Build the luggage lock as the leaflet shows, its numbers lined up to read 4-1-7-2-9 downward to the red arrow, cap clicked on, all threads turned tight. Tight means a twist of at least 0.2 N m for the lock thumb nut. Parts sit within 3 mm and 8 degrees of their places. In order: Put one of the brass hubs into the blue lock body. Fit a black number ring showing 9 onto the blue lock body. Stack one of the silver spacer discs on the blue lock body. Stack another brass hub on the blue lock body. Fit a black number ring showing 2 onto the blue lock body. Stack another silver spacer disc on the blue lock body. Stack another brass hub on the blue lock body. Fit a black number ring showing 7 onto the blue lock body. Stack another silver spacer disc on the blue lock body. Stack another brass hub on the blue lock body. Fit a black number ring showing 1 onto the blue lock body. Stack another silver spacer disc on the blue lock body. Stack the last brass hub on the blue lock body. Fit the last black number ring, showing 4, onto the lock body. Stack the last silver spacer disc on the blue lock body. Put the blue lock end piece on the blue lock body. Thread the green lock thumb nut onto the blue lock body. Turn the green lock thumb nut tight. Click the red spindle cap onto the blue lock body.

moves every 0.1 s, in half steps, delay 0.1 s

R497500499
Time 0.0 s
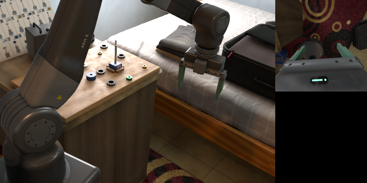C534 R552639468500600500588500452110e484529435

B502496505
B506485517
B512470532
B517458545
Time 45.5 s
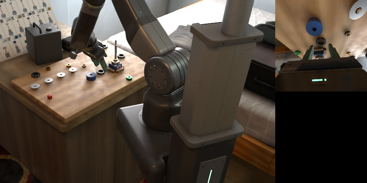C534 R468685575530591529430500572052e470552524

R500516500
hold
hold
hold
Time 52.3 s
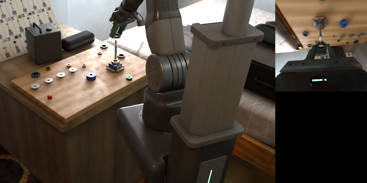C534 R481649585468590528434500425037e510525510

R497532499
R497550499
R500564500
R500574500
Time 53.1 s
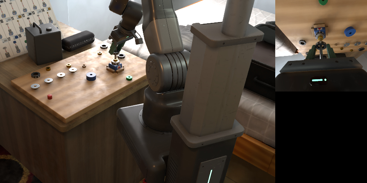C534 R481670585468591528434500425037e503535526

R499526498
R499518498
R499516498
R499512498
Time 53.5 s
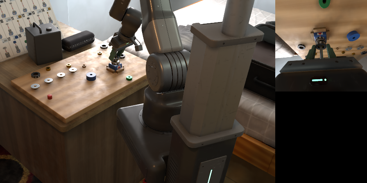C534 R481677585468591528434500425037e502539531

hold
hold
hold
R500502500500500500513
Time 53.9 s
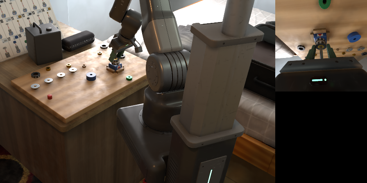C534 R481678585468590528434500425037e502540532

hold
hold
hold
R501498497
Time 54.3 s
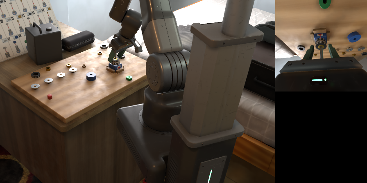C534 R481678586468591528434500425050e502540532

R501478497500498500500
R501454497500492500500
R499426498500480500500
R499406498500470500500
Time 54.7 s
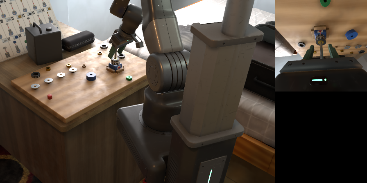C534 R481671585466591526438499422050e503537528

R497398497502464499500
R488406492500462500500
R459436480500462500500
R430470466500462500500
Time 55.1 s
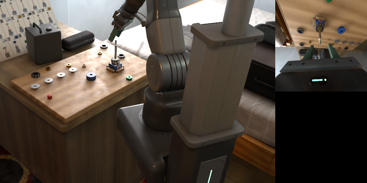C534 R479650585461590517460500408050e510528516

R410500459500462500500
R406520456500462500500
R409538457500462500500
R414552459500462500500
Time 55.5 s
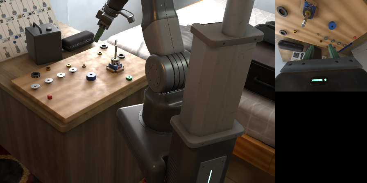C534 R460651576458591505488500401050e504528513

R417564461498462501500
R419570462498462501500
R422572463501464502500
R424570462501464502500
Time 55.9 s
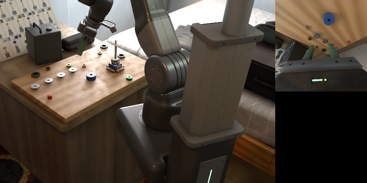C534 R442665568459591493516500401050e490536520

R427566465500464500500
R433562467500468500500
R449548476499476503500
R467530483499484503500
